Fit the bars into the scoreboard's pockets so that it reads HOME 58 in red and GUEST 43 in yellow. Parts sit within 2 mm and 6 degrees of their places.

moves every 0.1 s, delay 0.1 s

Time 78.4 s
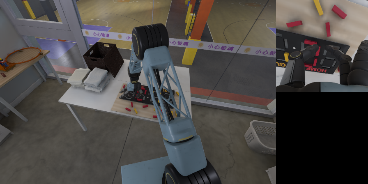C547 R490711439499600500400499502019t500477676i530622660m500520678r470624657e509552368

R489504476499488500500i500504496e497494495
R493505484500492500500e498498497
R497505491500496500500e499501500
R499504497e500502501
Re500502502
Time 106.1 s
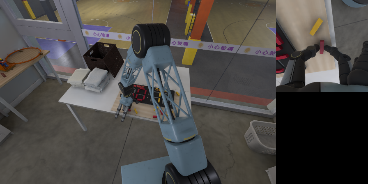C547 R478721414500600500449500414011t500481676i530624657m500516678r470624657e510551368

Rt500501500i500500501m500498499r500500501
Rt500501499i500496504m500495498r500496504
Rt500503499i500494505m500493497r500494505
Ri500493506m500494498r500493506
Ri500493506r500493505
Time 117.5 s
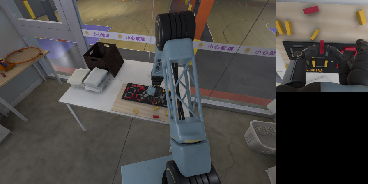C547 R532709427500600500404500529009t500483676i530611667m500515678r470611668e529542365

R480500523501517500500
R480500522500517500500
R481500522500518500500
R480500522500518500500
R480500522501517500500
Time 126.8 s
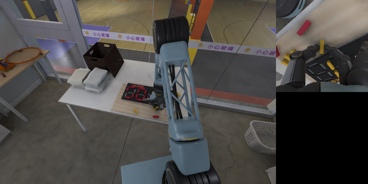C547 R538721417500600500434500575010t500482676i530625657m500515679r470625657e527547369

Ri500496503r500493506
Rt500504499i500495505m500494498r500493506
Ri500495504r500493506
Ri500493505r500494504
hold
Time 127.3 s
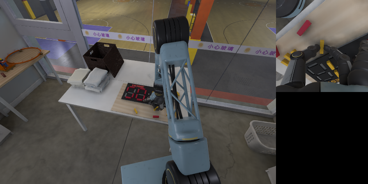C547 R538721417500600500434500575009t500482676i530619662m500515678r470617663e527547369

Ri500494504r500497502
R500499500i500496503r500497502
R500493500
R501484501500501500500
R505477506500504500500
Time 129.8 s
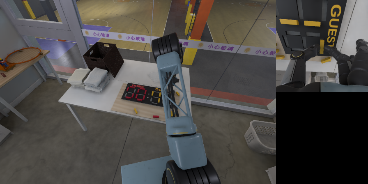C547 R570714460500600500522500598009t500482676i530611667m500515678r470611667e530568383

hold
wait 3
R500504500
R500508500
R500510500
R500508500e496507503
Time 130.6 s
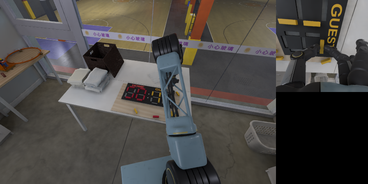C547 R570716460500600500522500598009t500482676i530611667m500515678r470611667e531569384

R500505499e495505502
R499504499e499502501
hold
hold
hold
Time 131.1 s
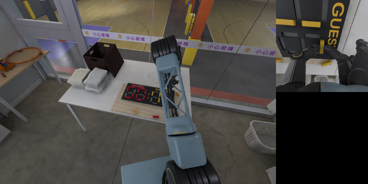C547 R570718460500600500522500598009t500483676i530611667m500515679r470611667e530572385

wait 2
Rt500502499m500497499
Rt500499500m500499500
Rm500501500
hold
Rt500498500m500501500
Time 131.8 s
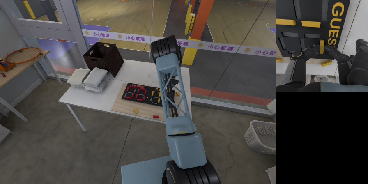C547 R570718460500600500522500598011t500482676i530611667m500516679r470611667e530572385

Rm500501500
Rt500495500m500504499
Rt500495500
Rt500495501m500503500
Rt500495501
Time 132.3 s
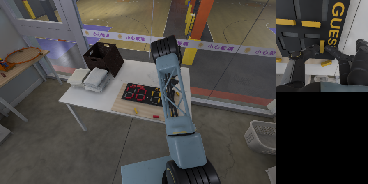C547 R570719460500600500522500598017t500479676i530611667m500520678r470611667e530572385

R500497500t500495500i500505496m500501500r500506496
R500492500t500495500i500509493r500509493
R504487500500498500500t500499500i500510492r500510492
R509483501500495500500t500502500i500508494r500508494
R516485501500491500500t500498500i500505496m500505500r500505496
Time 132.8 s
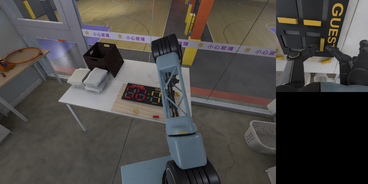C547 R571715460500600500520500598023t500474676i530620661m500521678r470620661e530570384

R522491501500487500500t500494500i500503497m500508500r500503498
R527496501500485500500t500490500m500511500
R527499501500484500500t500489500m500511500r500503497
R527500500500484500500t500488500m500511500r500502498
R526501501500484500500t500492500i500501500m500508500r500502498
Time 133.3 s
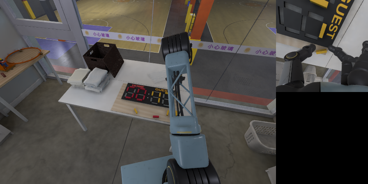C547 R584711461500600500494500600044t500466676i530624657m500533678r470623659e540567383

R524503501500485500500r500503497
R519505500500488500500
R513505500500493499500
R507504500500496499500
R502503500
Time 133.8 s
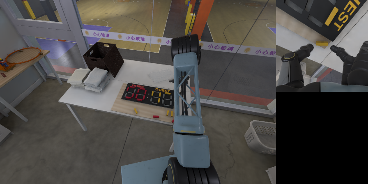C547 R594713461500600500472500596056t500459676i530625657m500539678r470622659e551569384

R501502500
hold
hold
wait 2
R499505500
R499510500
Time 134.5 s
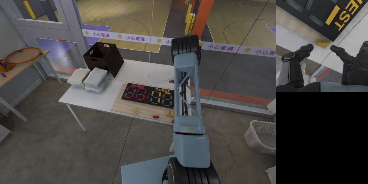C547 R595714461501600500472500596056t500459676i530625657m500539678r470622659e551570384

R500513500e499509505
R500512500e499508504
R500511500e500507503
R500508500e501506502
R500503500e501502501
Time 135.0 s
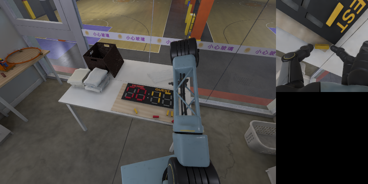C547 R594721461501600500472500596056t500459676i530625657m500539678r470622659e551574386

hold
Rt500502500m500498500r500502498
Rt500505500m500495500
R500501500
Rt500506500m500495500r500503497
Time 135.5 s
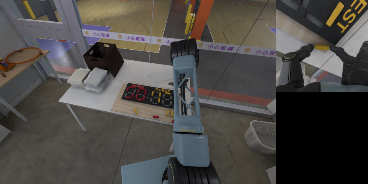C547 R594721461501600500472500596051t500462676i530625657m500536678r470622660e551574386

R500500500t500506500m500495500
Rt500501500m500499500
Rt500503499i500498502m500495499r500501499
Ri500495504r500499501
Rt500504499i500494505m500493499r500498502
Ri500495504r500498501
Ri500494505r500498501
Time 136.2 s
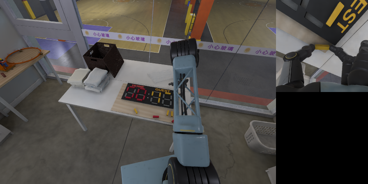C547 R594721461501600500472500596046t500465676i530620661m500534678r470619662e551575386

hold
Ri500496503r500495504
R500499500i500499500r500494504
R500492500
R499484499i500498501
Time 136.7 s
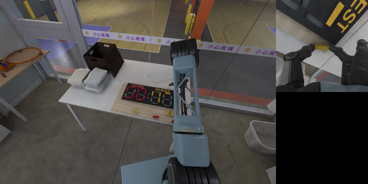C547 R594721461500600500472500596046t500465676i530614666m500534679r470614666e551574386

R496478497500496500500i500496502r500499501
R493478495500492501500
R489483493500488501500
R486490491499485500500
R484496489499483500500
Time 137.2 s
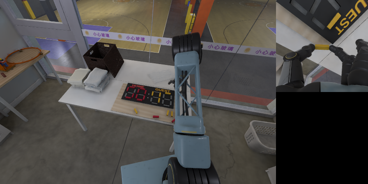C547 R591711459500600501461499592046t500465676i530610668m500534679r470611668e551566382

R484499489500483500500
R485500490500484500500e495491495
R484501490499484500500
R484500490499483500500
R485499489500484500500
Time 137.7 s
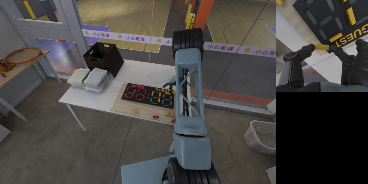C547 R583711453500600500434500575046t500465676i530610668m500534679r470610668e549560379

R484499489500484500500
R484500490500484500500
R484500490500483500500
R485500490500483500500
R485501489499484500500
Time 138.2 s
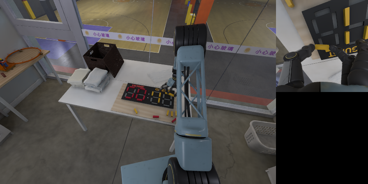C547 R574710448500600500414500551046t500465676i530610668m500534679r470610668e549555376

R485502490500485500500
R487505492500487501500
R491506493499490501500
R495506496500494500500
R497505499500497500500
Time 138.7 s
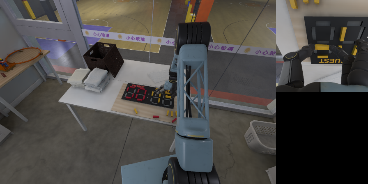C547 R567712443500600500404500527046t500465676i530610668m500534679r470610668e549552374

hold
R500502500
hold
hold
hold
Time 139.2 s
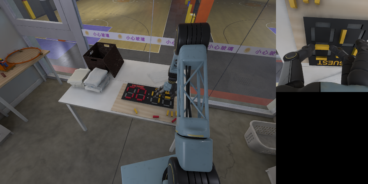C547 R566714442500600500403500524046t500465676i530610668m500534679r470610668e550553374

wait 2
R500504500
R500508499
R500509499
R500507500
R500505500
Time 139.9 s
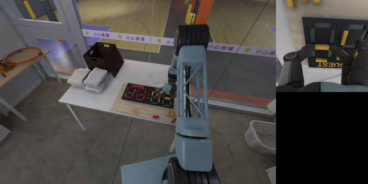C547 R566717442500600499403500524046t500465676i530610668m500534679r470610668e550555376

R500504500
R500502500
hold
hold
hold
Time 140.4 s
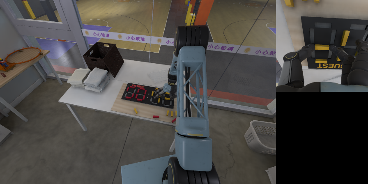C547 R566719442500600500403500524046t500465676i530610668m500534679r470610668e550556376

hold
Rt500502500m500497499
Rt500499500m500499500
Rm500501500
Rt500499500
Rt500499500m500501500
Rt500499500m500502500
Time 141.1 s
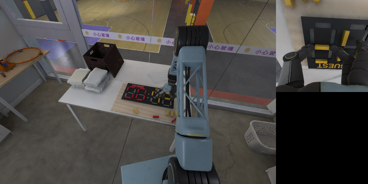C547 R566718442500600500403500524048t500463676i530610668m500535679r470610668e550556376

Rt500497500m500503500
Ri500505497r500505497
Ri500509494r500509493
Ri500509493r500510492
R500497500t500498500i500509493m500501500r500505496
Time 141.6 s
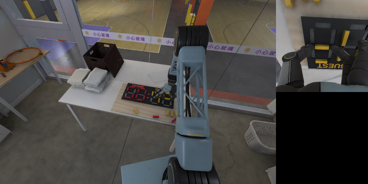C547 R566718442500600500403500524054t500461676i530616664m500538679r470616664e550556376

R500491500i500507495r500504497e494494496
R500484494501502500500i500504497r500505496e493487491
R501480483501506500500i500502499r500505496e495479485
R504482470500510499500t500505500m500495500r500505495e496476482
R503489460499514500500t500508500i500501499m500492500e497476481
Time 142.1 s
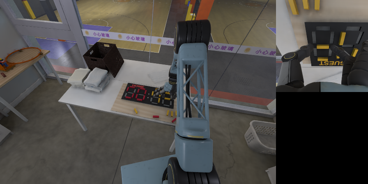C547 R567711437500600501405500530056t500459676i530624657m500538679r470622660e548550373

R503495453499517500500t500511500m500489500r500503497
R504498451500518500500t500512499m500489499
R504500451500517500500t500509500
R504500451499517500500t500504499i500497502m500494498r500502498
R504501451499517500500t500501500i500501500m500499500r500504496
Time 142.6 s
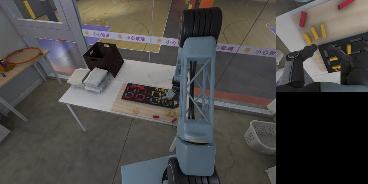C547 R569709412500600501419500558029t500473676i530624657m500525678r470621660e548539363

R504502451499517500500t500503500m500497501r500504496
R504504456499515500500t500502500i500501499m500499500r500504496
R503507465499512500500t500503499i500495504m500496499r500502499
R502508477499508500500t500502500i500501500m500498500r500505496
R501507488500505500500i500501500m500498500
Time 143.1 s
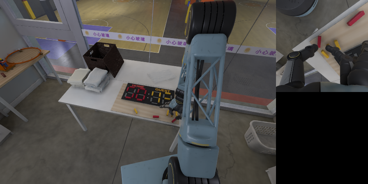C547 R571712389501600500438500578022t500476675i530622659m500521677r470620661e551533357

R500505495t500502499i500497503m500497499r500499500
R500503499t500499500i500500499m500501500r500502498
Rt500502499i500499501m500497499r500499501
Rt500500501i500505496m500501501r500503498
R500500500t500501500i500504496m500499500r500501500
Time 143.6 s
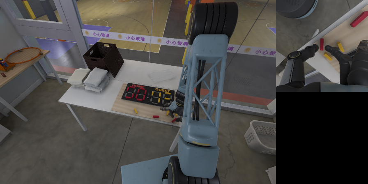C547 R571714387501600501440500580019t500477675i530620661m500519677r470624658e553534357

Rt500501500i500500499m500498500r500497502
Rt500500501i500504496m500501500r500501499
Ri500503497m500501501r500502498
Ri500506494
R500503500i500503497
R500507500i500503497
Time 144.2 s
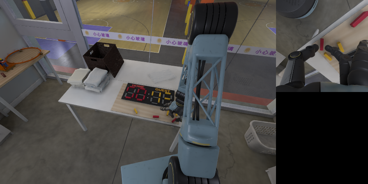C547 R571714387501600500440500580020t500477676i530619662m500520678r470624657e553534357

R500511499
R500513499i500506494
R500512500
R499509500
R499505500
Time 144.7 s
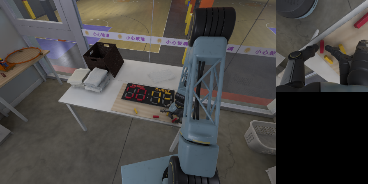C547 R571719387501600500440500580020t500477676i530618663m500520678r470625657e556538361

R500502500500500501500
hold
hold
Rt500505500m500496500
Rt500506500m500494500
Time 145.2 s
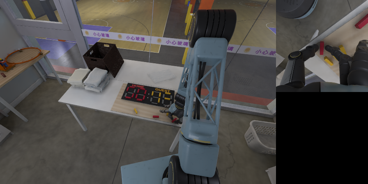C547 R571721387500600500440500580020t500477676i530619662m500520678r470625657e558539362

Rt500506500
Rt500506500m500494500
Rt500502499m500498499
Rt500504498i500504497m500494497r500496504
R500501500t500503498i500501499r500494505
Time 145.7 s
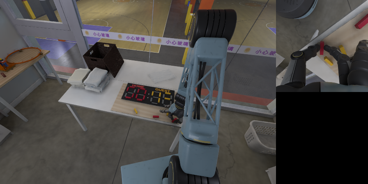C547 R571721387500600500440500580010t500483677i530619662m500515679r470625657e558539362

Rt500505498i500499500m500493498r500493506
Ri500497502r500494505
Ri500494504r500493505
Ri500493505
R500496500
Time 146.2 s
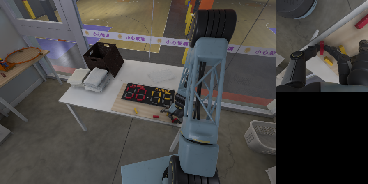C547 R571721387500600500440500580009t500483676i530617663m500515678r470616664e558540362

R500488500r500497502
R495479504500501500500e478486489
R487474513500504500500e465484488
R477476525500508499500e462489491
R470484533499512499500e461497498
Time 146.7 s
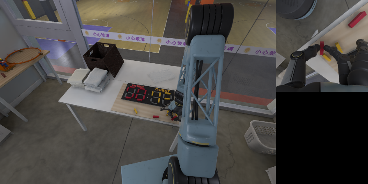C547 R568713390499600501442499581009t500483676i530611667m500515679r470611668e550534358

R465492538499514500500e459506505
R462497540500514500500e458511509
R462499540500514500500e459514509
R463500540500514500500e461516509
R463501539501514500500e462517508
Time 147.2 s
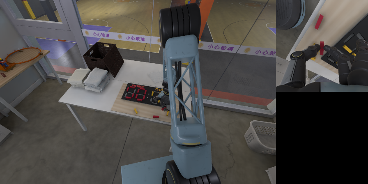C547 R549708410500600499464501593009t500483676i530611667m500515679r470611668e528537360

R463500539501514500500
R463500539501513500500
R463500540501513500500
R463500540501514500500
R463500540501514500500
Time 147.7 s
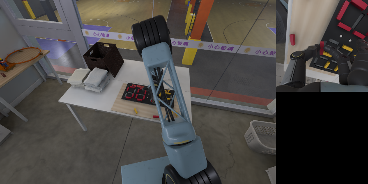C547 R529708431500600499490501599009t500483676i530611667m500515679r470611668e508548364

R463501539501514501500
R464503539501514501500e473529508
R467506535501512500500e475530509
R472509528501510500500e483527509
R483509519501507500500
